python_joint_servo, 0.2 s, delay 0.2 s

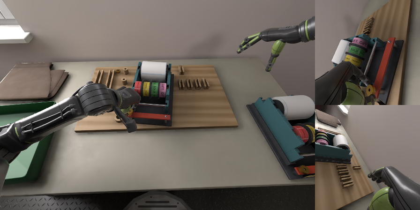R joints 83 62 -69 71 114 -67 -38, 569 -354 220, 6 19 -98, 71 68 18, 96, tips 15 -12 123, 21 106 124, 4 107 126, -12 107 121, -28 104 102. L joints 49 40 -59 128 34 -84 26, 436 105 83, 18 20 -96, -77 64 -1, 10, tips 16 -30 124, 15 -65 126, 7 -44 66, -10 -42 59, -21 -41 53. Torso joints 344. Base. Head 0 52. Camera 98 -2 546, 62 0 -78, 0 -100 0
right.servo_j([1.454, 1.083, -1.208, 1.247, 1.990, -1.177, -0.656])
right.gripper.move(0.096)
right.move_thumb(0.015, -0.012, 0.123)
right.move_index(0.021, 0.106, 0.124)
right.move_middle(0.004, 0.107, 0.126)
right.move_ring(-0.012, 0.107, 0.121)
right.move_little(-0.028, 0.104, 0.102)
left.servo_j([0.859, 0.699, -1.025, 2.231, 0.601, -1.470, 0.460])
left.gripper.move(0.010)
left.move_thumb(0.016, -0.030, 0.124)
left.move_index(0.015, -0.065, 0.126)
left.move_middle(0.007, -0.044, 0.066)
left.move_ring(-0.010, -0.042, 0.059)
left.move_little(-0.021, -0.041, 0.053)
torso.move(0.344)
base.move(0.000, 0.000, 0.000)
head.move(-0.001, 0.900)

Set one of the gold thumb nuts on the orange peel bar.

right.servo_j([1.454, 1.081, -1.208, 1.246, 1.990, -1.177, -0.655])
right.move_thumb(0.015, -0.013, 0.123)
right.move_middle(0.004, 0.107, 0.125)
right.move_ring(-0.012, 0.106, 0.121)
right.move_little(-0.028, 0.105, 0.102)
left.servo_j([0.848, 0.701, -1.030, 2.226, 0.590, -1.457, 0.458])
left.move_thumb(0.016, -0.029, 0.124)
left.move_index(0.015, -0.066, 0.126)
left.move_middle(0.007, -0.044, 0.065)
left.move_little(-0.021, -0.041, 0.052)
